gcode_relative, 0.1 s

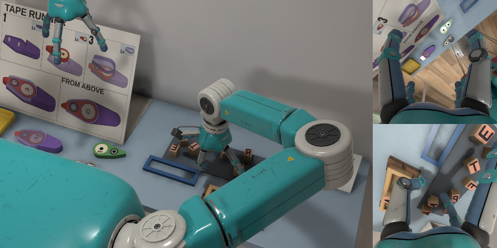R 444 -229 867, 0 4 -100, 95 -30 -1, 33, tips 0 -23 123, 97 0 108, 0 23 123, -96 0 108. L 450 105 1140, 0 0 -100, 0 -100 0, 126, tips 0 73 123, 73 0 123, 0 -73 123, -73 0 123. Camera -290 -435 1809, 64 24 -73, 35 -94 0

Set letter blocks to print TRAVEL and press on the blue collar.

T1 G91 G1 X12.7 Y15.1 Z-1.1 A-0.9 B0.1 C-3.1 S33.5
